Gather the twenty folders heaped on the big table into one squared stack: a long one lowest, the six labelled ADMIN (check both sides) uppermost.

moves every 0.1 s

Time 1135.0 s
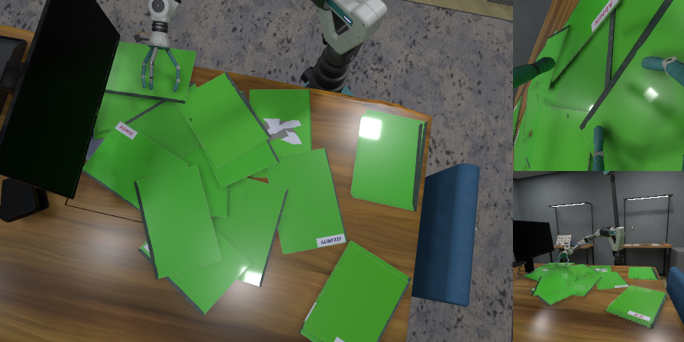C576 R407839420489545412506589545126t500430700i560534700m440535699e474784549

B478483501
B469475501
B462468501
B456464502
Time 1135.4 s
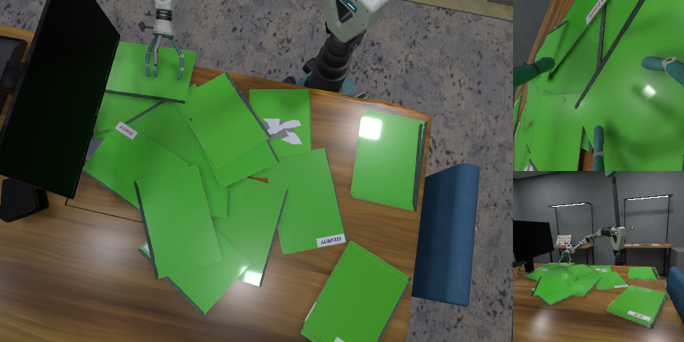C576 R410839435490545412505589545126t500430700i560534700m440535699e477785564

B452463502
B451463501
B453464501
B457467501
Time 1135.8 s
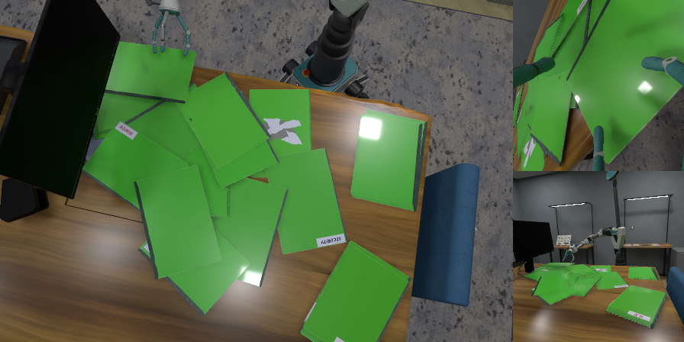C576 R416839461490545411505589545126t500430700i560534700m440535699e482784590

B463471501
B471477500
B480485500
B491493500
